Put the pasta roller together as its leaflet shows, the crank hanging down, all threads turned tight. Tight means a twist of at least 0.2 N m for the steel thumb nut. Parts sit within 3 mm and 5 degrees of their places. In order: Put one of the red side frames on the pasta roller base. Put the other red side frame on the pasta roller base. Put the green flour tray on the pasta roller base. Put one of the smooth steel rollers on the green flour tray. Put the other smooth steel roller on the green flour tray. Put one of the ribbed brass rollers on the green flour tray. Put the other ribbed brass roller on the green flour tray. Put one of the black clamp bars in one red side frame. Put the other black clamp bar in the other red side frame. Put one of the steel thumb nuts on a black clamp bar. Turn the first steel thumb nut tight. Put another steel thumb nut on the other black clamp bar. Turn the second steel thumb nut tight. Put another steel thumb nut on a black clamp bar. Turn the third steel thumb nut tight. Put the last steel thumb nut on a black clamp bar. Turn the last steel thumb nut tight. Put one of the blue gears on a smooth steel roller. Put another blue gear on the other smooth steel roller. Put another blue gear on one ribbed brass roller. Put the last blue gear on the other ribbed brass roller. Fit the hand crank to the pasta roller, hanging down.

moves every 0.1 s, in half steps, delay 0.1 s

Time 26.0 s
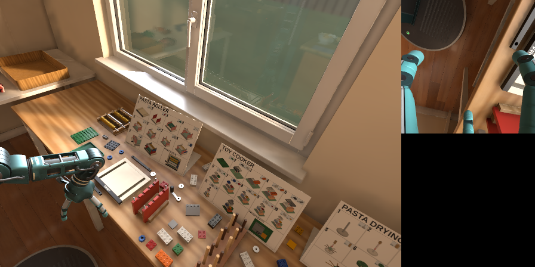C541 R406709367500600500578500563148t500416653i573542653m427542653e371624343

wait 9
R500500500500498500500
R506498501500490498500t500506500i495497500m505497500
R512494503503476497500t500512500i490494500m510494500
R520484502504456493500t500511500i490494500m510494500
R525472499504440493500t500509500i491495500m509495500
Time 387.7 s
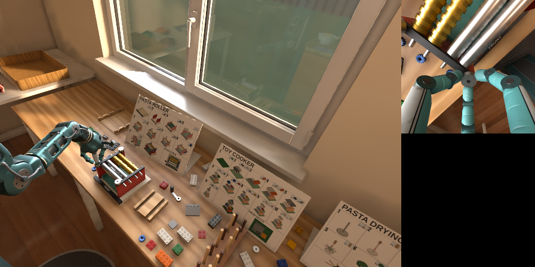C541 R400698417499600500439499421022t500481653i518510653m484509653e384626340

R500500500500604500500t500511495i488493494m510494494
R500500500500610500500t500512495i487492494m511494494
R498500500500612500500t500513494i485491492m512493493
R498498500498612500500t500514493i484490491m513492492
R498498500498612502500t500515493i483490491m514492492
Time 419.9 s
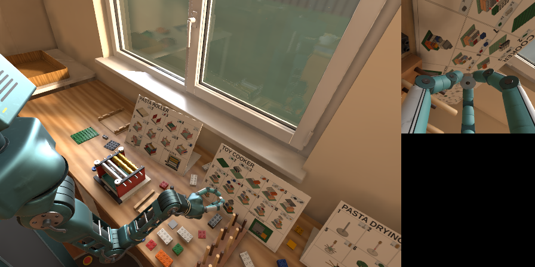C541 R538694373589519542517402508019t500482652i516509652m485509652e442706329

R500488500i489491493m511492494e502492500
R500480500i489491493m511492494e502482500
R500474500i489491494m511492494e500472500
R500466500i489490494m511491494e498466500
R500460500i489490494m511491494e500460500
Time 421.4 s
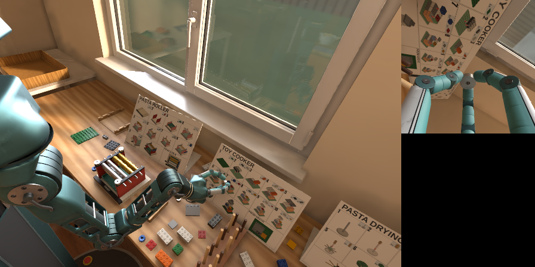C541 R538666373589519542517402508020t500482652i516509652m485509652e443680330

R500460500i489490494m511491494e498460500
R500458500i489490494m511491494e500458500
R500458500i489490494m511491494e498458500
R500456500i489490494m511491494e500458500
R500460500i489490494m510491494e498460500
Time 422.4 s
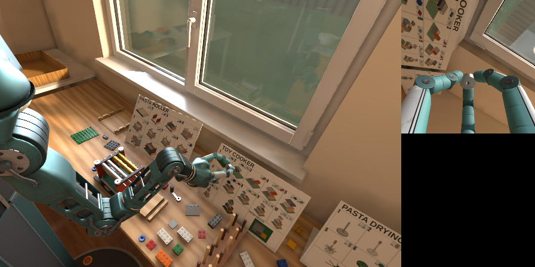C541 R538642373589519542517402508020t500482652i516509652m485509652e443655330

R500456500t500512495i489490494m510491494e502458500
R500456500i489489494m510491494e500458500
R500458500i489489493m510491494e498458500
R500458500t500511495i489489493m510491494e498458500
R500458500i489489493m510491494e500458500
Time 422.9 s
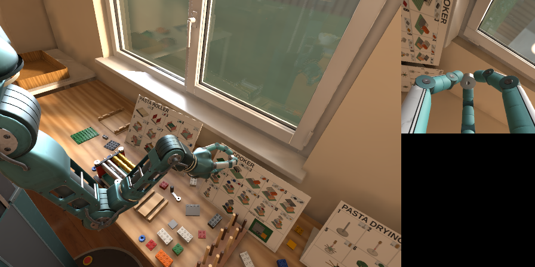C541 R538632373589519542517402508020t500482652i516509652m485509652e443646330

R500458500i489489493m510491494e500458500
R500458500i489489493m510491494e500458500
R500460500i489489493m510491494e498458500
R500460500i490489493m510491494e498458500
R500462500i490489493m510491494e496458499
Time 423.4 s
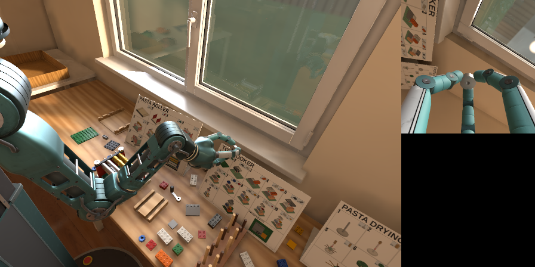C541 R538619373589519542517402508019t500482652i516509652m485509652e443632330

R500466500i490489493m510491494e495460497
R500474500i490489494m510491494e495468497
R498482500i490489494m510491494e496480499
R498490500i490489494m510491494e500490500
R500494500i490489493m510491494
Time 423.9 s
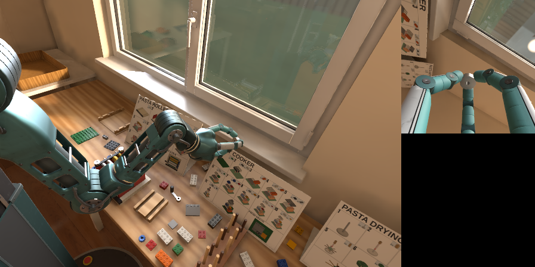C541 R538612373589519542517402508020t500482652i516509652m485509652e442625329

Ri490489493m510491494
Ri490489494m510491494
Ri490489494m510491494
Ri490489494m510491494
Rt500512494i490489494m509491494 B500500503
Ri490489494m509491494 B500500512
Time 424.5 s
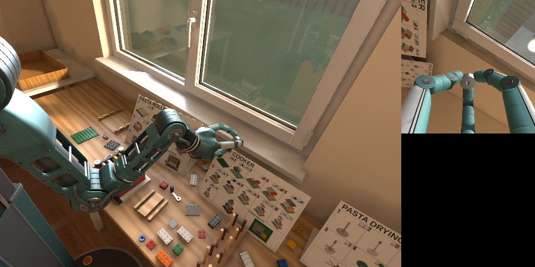C541 R538612373589519542517402508020t500482652i516509652m485509652e442625329

Ri490489494m509491494 B500500527
R500500502t500511495i490489494m510490494 B499500542
R499500504i490489494m510490494 B499500554
Ri490489494m510490495 B499500564
R498498502i490489494m510490495 B499500570
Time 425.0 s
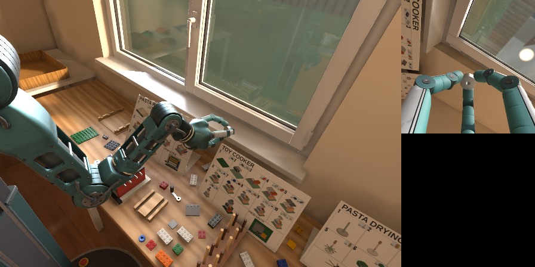C541 R529612392582519554516402510020t500482652i516509652m485509652e439625336

Ri490489494m510490494 B499500573
R500500500500498500500i490489494m510490494 B499500572
R500500500i490489494m510490494 B499500568
Ri490489494m510490494 B499500562
Ri490489494m510490494 B499500553
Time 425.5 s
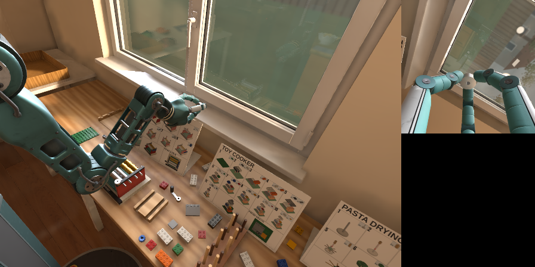C541 R504612423564519574512402514020t500482652i516509652m485509652e433625345

Ri490489494m510490494 B499500540
R500498498i490489494m510490494 B500500525
Ri490489494m510490494 B500500511
R505500497i490489494m510490494
Ri490489494m510490494
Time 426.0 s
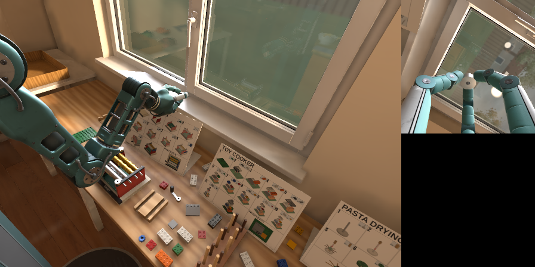C541 R492612433556519581511402515020t500482652i516509652m485509652e430625348

Ri490489494m510490494
R498500500500502500500i490489494m510490494
Ri490489494m510490494
Ri490489494m510490494
Ri490489494m510490494
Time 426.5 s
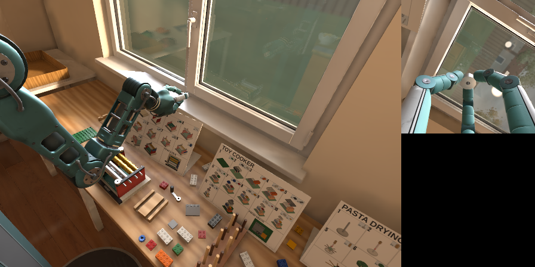C541 R492612433557519580511402515020t500482652i516509652m485509652e430625348

Ri490489494m510490494
Ri490489494m510490494
R500500500500498500500i490489494m510490494
R498504500495488503500i490489494m510490494
R495510497489472506500i490489494m510490494
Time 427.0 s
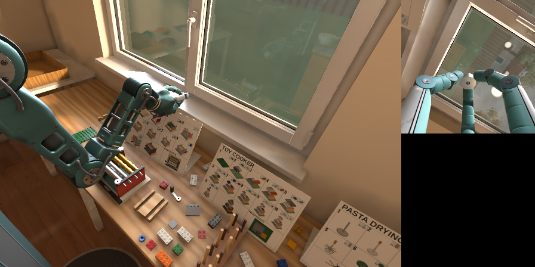C541 R492612433555519581511402516020t500482652i516509652m485509652e430625347

R490522492482452508500i490489494m510490494
R484536490475436509500i491489494m510490493
R488536499473426500500i491489494m510490493
R495534511476420489500i491489494m510490494
R495544515474418478500i491489494m509490494
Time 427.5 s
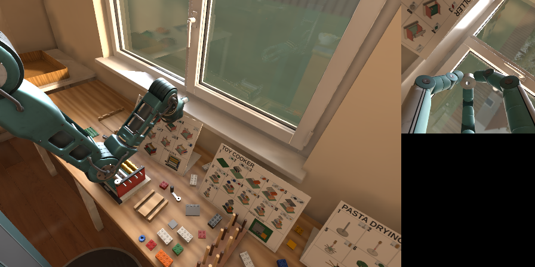C541 R488620432507538592499408538020t500482652i516509652m485509652e441621351

R487560513469418473500i491489494m509490494
R472570504463420471500i491489494m509490494
R461576493459420472500i491489494m509490494
R447576478459420474500i491489494m509490494
R437572468458418476500i491489494m509490494
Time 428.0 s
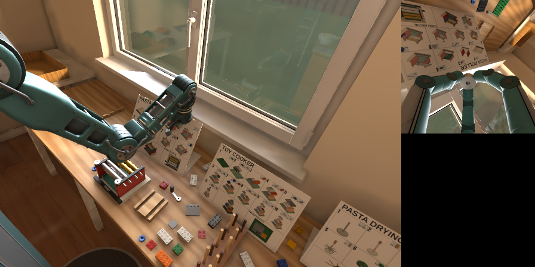C541 R478641431455571553441431542020t500482652i516509652m485509652e451613364

R436566465464422478500i491489494m509490494
R437564468470424477500i491489494m509490494
R444566473482422471500i491489494m509490494
R451568483493418466500i491489494m509490494
R454572486502416464500i491489494m509490494
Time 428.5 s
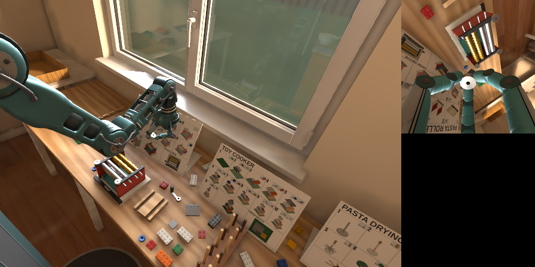C541 R463660422458591499409458497020t500482652i516509652m485509652e438616367

R456576486508416465500i491489494m509490494
R458578487514418466500i491489494m509490494
R460578485517420469500i491489494m509490494
R464576486520428476500i491489494m509490494
R472570490520440482500i491489494m509490494
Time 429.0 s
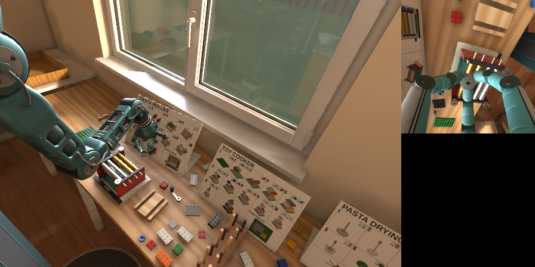C541 R453679418490599490426486434020t500482652i516509652m485509652e425624353

R481558492517456487500i491489494m509490494
R491544496514470493500i491489494m509490494
R496526499509484498500i491489494m509490494
Ri491489494m509490494
Ri491489494m509490494
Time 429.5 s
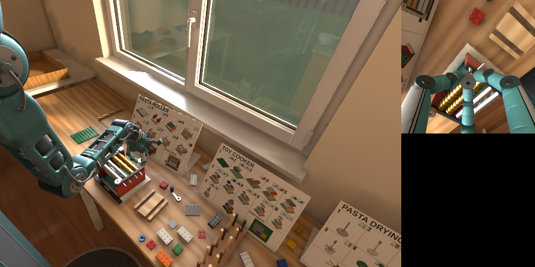C541 R450691417500600500450500413020t500482652i516509652m485509652e420627340

Ri491489494m509490494
Ri491489494m509490494
R500502498i491489494m509490494
R502508498i491489494m509490494
R502510498i491489494m509490494
R502510498i491489494m509490494
R501510496i491489494m509490494
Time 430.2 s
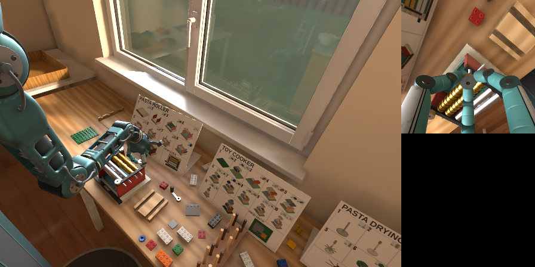C541 R451693417500600500450500414020t500482652i516509652m485509652e420627340

R500508498i491489494m509490494
R500508498i491489494m509490494
R500510498i491489494m509490494
R500512498500500502500i491489494m509490494
R500510500i491489494m509490494
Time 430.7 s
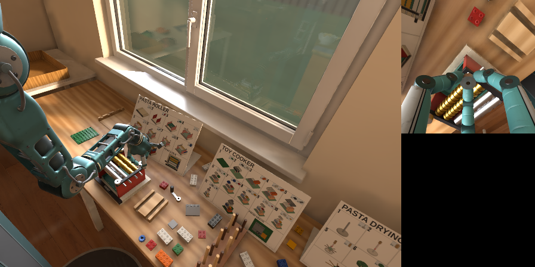C541 R451695416500600500450500414020t500482652i516509652m485509652e420627340

R502508502i491489494m509490494
R500510500i491489494m509490494
Rt500512494i491489494m509490494
Ri491489494m509490494
Ri491489494m509490494
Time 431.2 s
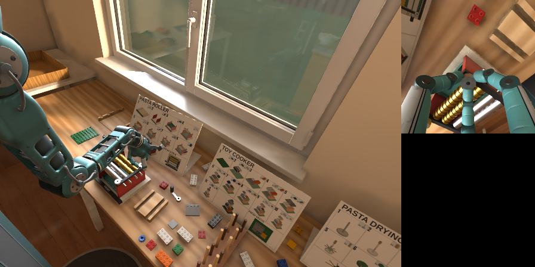C541 R451698416499600500450500414020t500483652i516509652m484509652e421627340

Ri491489494m509490494
R500500500500502500500t500514493i490488493m511489493
R500500500500526500500i489487493m512488493
R500500500500556498500i488487493m512488492
R500500500498580498500t500513493i488487492m512488492
R500500500498592500500i488487492m512488492
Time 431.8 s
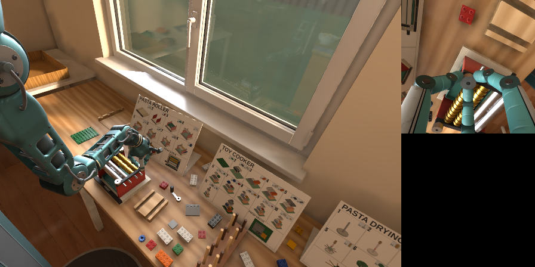C541 R451698416500600500428500431019t500482652i516509652m485509652e420627341

R500500500500602500500i489487493m512488493
R500500500500608500500t500513494i489487493m512488493
R500500500500612500500i489487493m512488493
R500500500500612500500i489487493m512488493
R500500500498612500500t500514493i489487492m512488492
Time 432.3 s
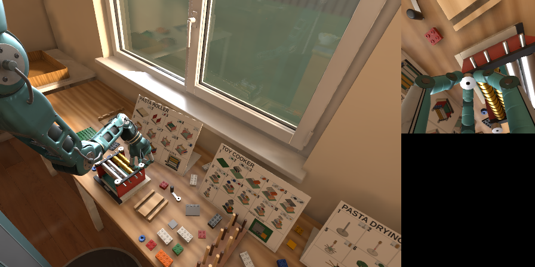C541 R451698416500600501405500531019t500482652i516509652m485509652e422622359

R500500500498614500500i489487492m512488492
R498500498500614500500i489487493m512488493
R498500498500612500500t500513494i489487493m511488493
R498500498500612502500i489487493m512488492
R498500498500612502500t500514493i489487493m512488492
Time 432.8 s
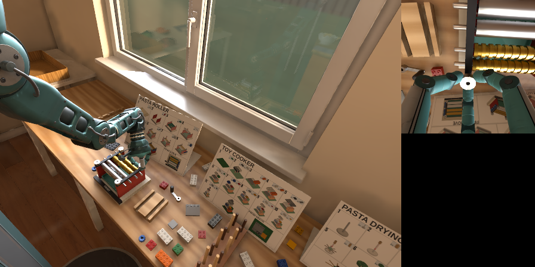C541 R451698416501600500471500596019t500482652i516509652m485509652e428615373

R498500498500612502500i489487493m512488492
R496500499500612500500t500515493i489487493m512488492
R496500499500612500500t500514493i489487493m512488492
R498500500500612500500i489487493m512488492
R498500500500612500500i489487493m512488492
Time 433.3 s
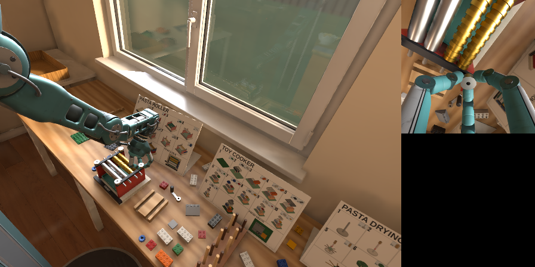C541 R451698416501600499568500573019t500483651i516509652m484509652e437611376

R498500500502612500500t500513494i489487493m512488492
R498500500502612500500i489487493m512488492
R498500500502614500500i489487493m512488492
R498500500502614498500t500514493i488487492m512488492
R498500502502612498500i488487492m512488492
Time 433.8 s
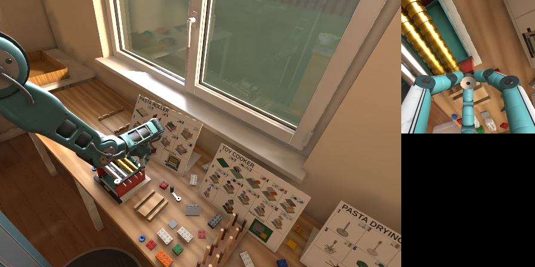C541 R450698416500600498594500467019t500483652i516509652m485509652e434621357

R500500502502612498500t500513493i488487492m512488492
R500498500502612498500t500513494i489487493m512488493
R500498500501610496500i489487493m512488492
R500500502501604496500i489487493m512488493
R500498502503596497500i489487493m511488493
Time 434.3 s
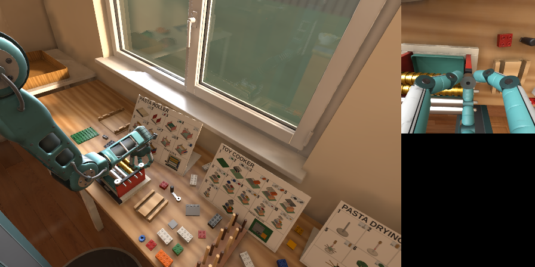C541 R450698416499600498521498402019t500482652i516509652m485509652e424626343

R502498500503584497500i489487493m511488493
R502498502503566497500i489487492m511488492
R502498502503534497500i489487493m511488493
Ri489487493m511488493
Ri489487492m511488492
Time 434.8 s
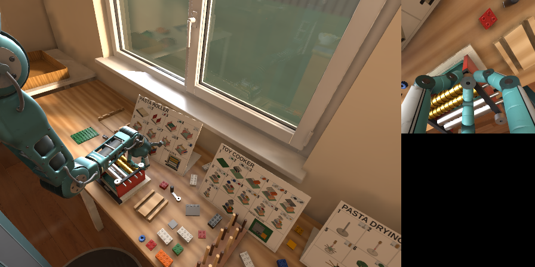C541 R451698416499600500474499403019t500482652i516509652m485509652e421627340

Rt500514493i489487492m511488492
Rt500508496i493492496m507493496
Rt500501500i499499500m501499500
R500498502502486498500t500499500i501500500m499500500
R500500502500454498500t500498500i501501500m499501500
R502500500500428498500t500498499i501501499m499501499
R502500500500410500500t500498500i501501500m498501500
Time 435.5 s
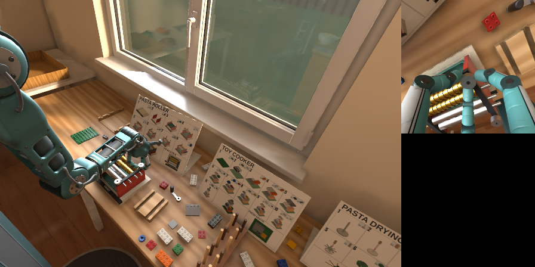C541 R450698417501600500497500400024t500480652i519511653m483510652e422627341

R502498500498398500500t500497500i503502500m497502500
R502498502500390500500i502501500m496502500
R502498502500386500500t500498500i502501500
R500498500500384500500t500498500
R500498500498382500500
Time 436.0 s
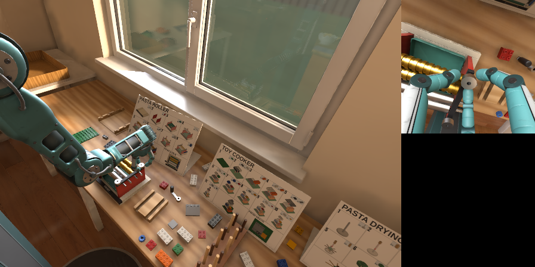C541 R451698417501600501582499442031t500477652i521512652m479512652e432623353

R500498500498384500500
R500500502498384500500
R500500500498382500500
R500498500498382500500
R500500500498384498500
